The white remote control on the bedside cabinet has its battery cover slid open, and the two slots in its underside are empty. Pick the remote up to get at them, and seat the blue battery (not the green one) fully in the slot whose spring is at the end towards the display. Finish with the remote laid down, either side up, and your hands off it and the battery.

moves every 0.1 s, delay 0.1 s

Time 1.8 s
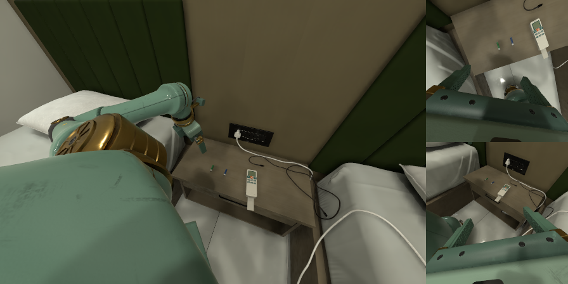C544 R562598241477551583587474541110e550598134 L482599352515597520562507422110e405562323

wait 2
L499503501500498500500
L499507503500495500500e500507498
L498512506499492500500e502513497
L497518507499489500500e504515496
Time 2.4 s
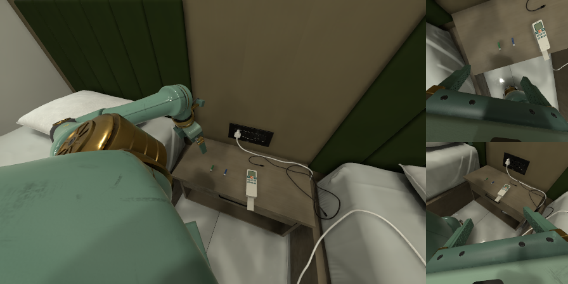C544 R563598241477551583587474541110e550598134 L481601353514597521565506425110e405563323

L498524507499487500500e505518495
R499499499 L499529507499485500500e507522494
L500535505499483500500e511527492
L502539502500482501500e514529492
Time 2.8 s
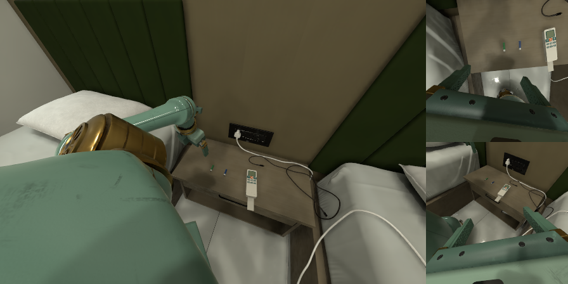C544 R562598241477551583587474541110e550598134 L481612356510597521579505439110e408571321

L506543499500482502500e517531492
L511546495500483502500e521533492
L517546490501484502500e525534491
L523545486503485502500e529534491
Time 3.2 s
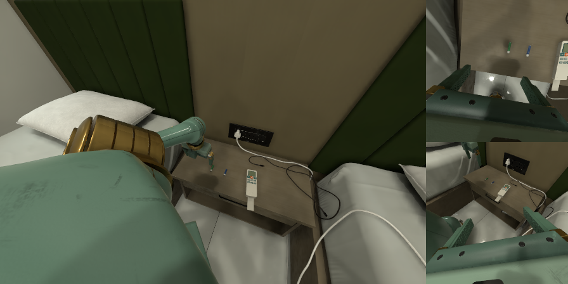C544 R562598241477551583587474541110e550598134 L484631355501598522592508462110e415584318

R500499500 L529542483505488502500e532532492
L535538479506491502500e535530492
L540532477508493501500e538527493
L544524476510495499500e539523493
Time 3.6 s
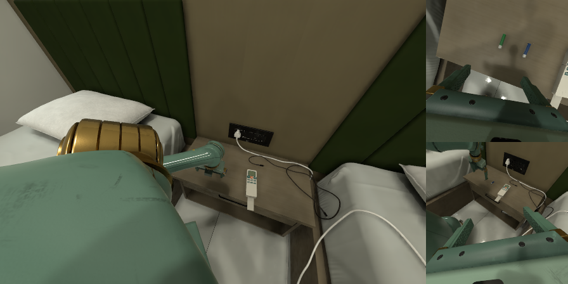C544 R562598241477551583587474541110e550598134 L497649348493596529597514479110e429598315

L548518475512497497500e540520494
L550510475513499496500e539516495
L549504476514501494500e538513496
L548498477514503493500e535509497
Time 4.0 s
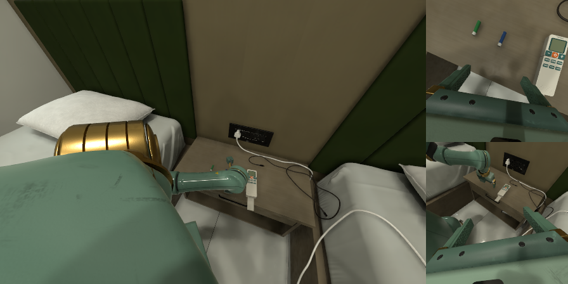C544 R562598241477551583587474541110e550598134 L518656337495589545598514485110e446607312

L545494479514504492500e532507498
L540490481513503492500e529504498
L534489484511503492500e524503498
L528489486509503492500e519501499
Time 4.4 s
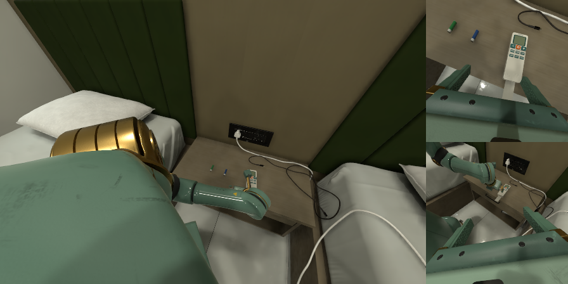C544 R562598241477551583587474541110e550598134 L536653329506578562598506483110e461610310

L521491489507503494500e514500500
L514493493505502496500e510500501
L507497496503501498500e505500501
L502499499501501499500e501500501
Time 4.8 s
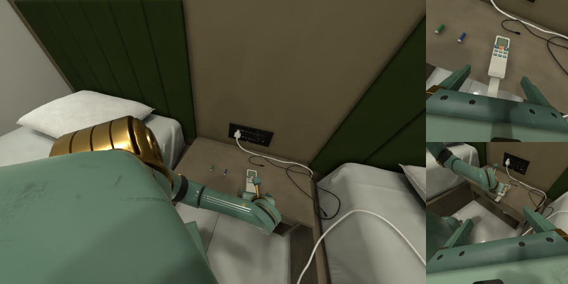C544 R562598241477551583588474541110e550598134 L544650325514571569598501480110e468610310

L500499500
hold
hold
L500506503500500500463
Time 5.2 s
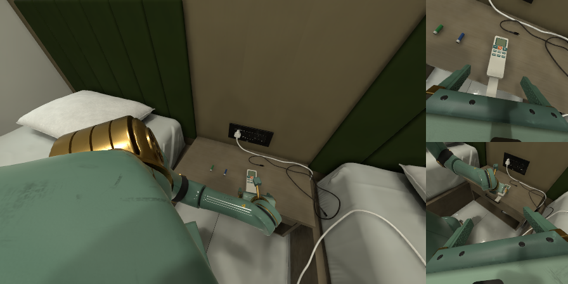C544 R562598241477551583587474541110e550598134 L545650325515571569598500479110e468610310

L501514506
L502523510
L503528511500501500500
L503528511
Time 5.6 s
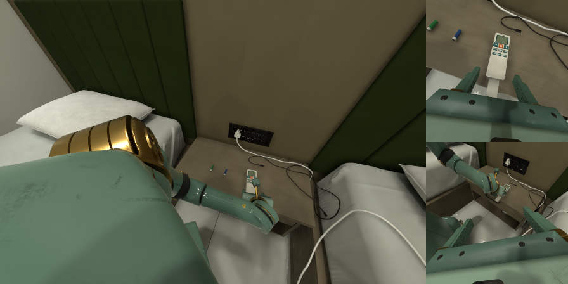C544 R562598241477551583587474541110e550598134 L545657328514571569598500479073e469610312

L502524508
L501517505
L500512503
hold
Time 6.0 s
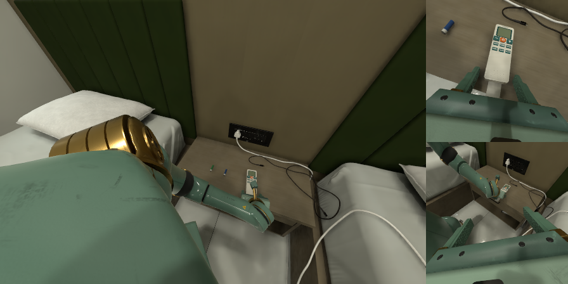C544 R562598241477551583587474541110e550598134 L546667331515570569598501479073e472609314

hold
L500500500
hold
L500499500500500500460
L500499500500500500460
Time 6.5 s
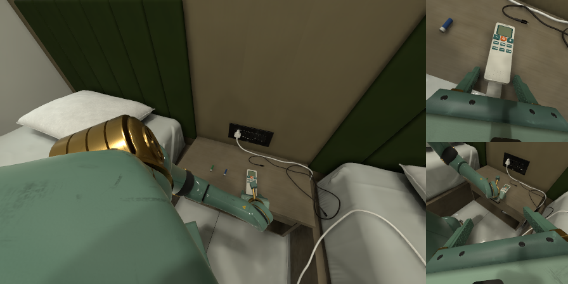C544 R562598241477551583587474541110e550598134 L546668331515571569598500479071e472608314

L500500500500500500460
L500500499500500499490
L500499499500500499490
L499493500500499499490
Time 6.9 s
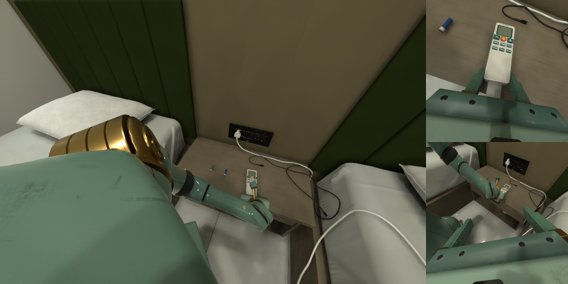C544 R562598241477551583587474541110e550598134 L546668331515570569598500479052e472608314

L500486501500497496500
L500477501501490488500
L500471502501483479500
L500469503502476470500
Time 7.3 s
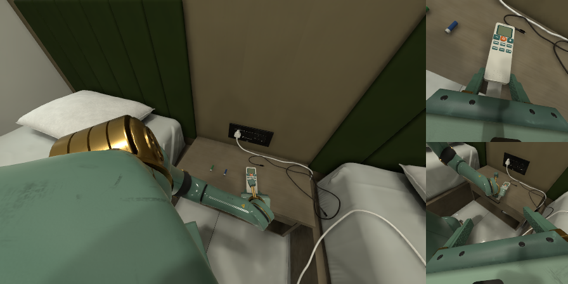C544 R562598241477551583587474541110e550598134 L546661331517569571599488488052e470609314

L500471504503472465500
L500473505502471462500e494507480
L500474506502473461500e495505482
L501476508502475460500e496505483
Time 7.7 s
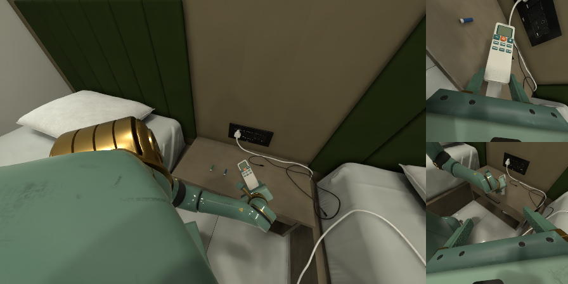C544 R562598241477551583587474541110e550598134 L547649334519558579577441524052e466612306

L502477509501475459500e497505483
L502480510501477458500
L502481511501479458500
L502485511501481457500
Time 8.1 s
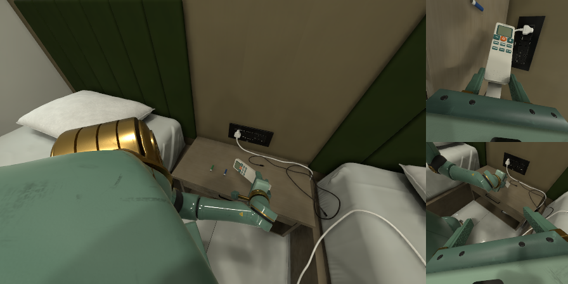C544 R562598241477551583587474541110e550598134 L548640338521544587516410542052e465614299

L502488511500483456500e499502490
L502490511500484455500e500501492
L502492511499485455500e502501490
L502496509498486455500e503502488
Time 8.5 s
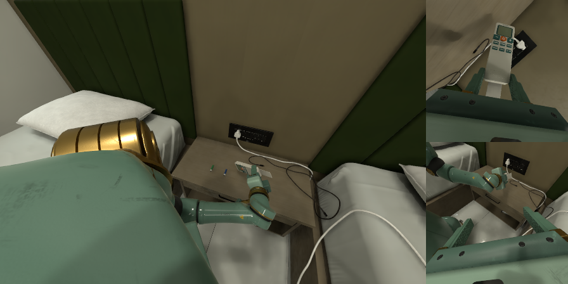C544 R563598241477551583587474541110e550598134 L549635343522531593449423538052e464615294

L501498509496487455500e504502488
L501500508494488456500e504501489
L501500507494490459500e504501491
L501501505496493469500
